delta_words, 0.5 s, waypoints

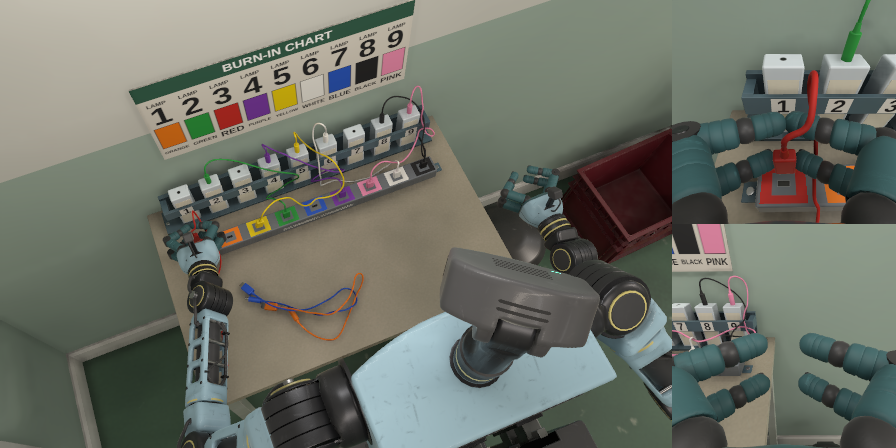R 373 1147 640, -37 9 92, 93 0 37, 21, tips 19 -19 109, 19 19 109, -19 19 109, -19 -19 109. L -333 1219 546, -34 34 88, 93 0 36, 0, tips 19 8 106, 19 -6 105, -19 -13 108, -19 15 108. Base. Camera 2125, -1 91 41, 100 1 0

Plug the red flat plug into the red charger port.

R right 0 tipaway 0i500500500m500500500r500500500 L left 3 down 3 near 1 ccw 1t500497498i500504497m500511492r500488492 B500500500
